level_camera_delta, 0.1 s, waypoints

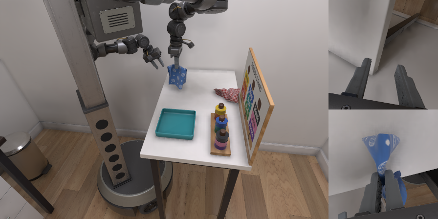R 42 525 1034, 0 100 0, -24 0 -97, 8. L -65 602 1197, 45 88 15, -89 42 17, 37. Base. Camera 1451, -4 63 77, 100 6 0

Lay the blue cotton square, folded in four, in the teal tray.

R502498495500500500496 L500500500 B500500500
